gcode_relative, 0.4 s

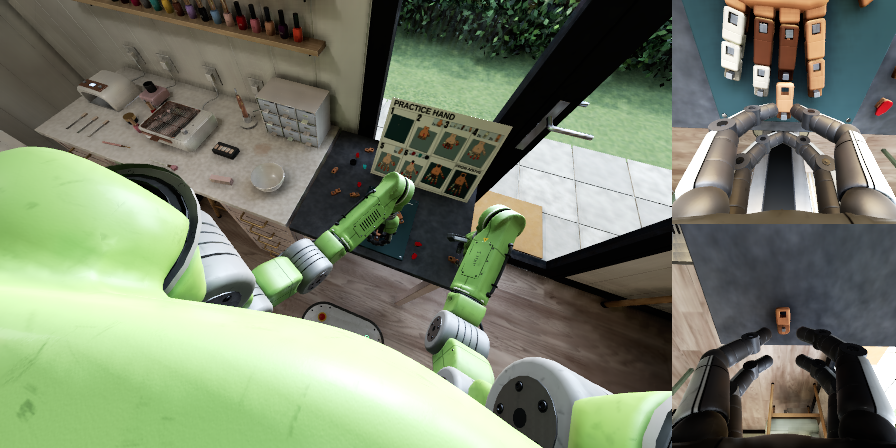R 479 -298 49, 1 -14 -99, 100 5 0, 27, tips 18 -21 146, 18 22 146, -18 22 146, -18 -22 146. L 434 5 55, -15 -1 -99, 3 -100 0, 12, tips 18 14 145, 18 -14 145, -18 -5 146, -18 4 146. Base. Camera 91 22 798, 41 17 -90, 38 -93 0

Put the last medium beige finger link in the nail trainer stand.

T1 G91 G1 X0.0 Y0.0 Z0.0 A0.0 B0.0 C0.0 S26.7
T2 G91 G1 X-0.9 Y-0.9 Z-4.8 A0.1 B0.2 C-0.7 S0.0
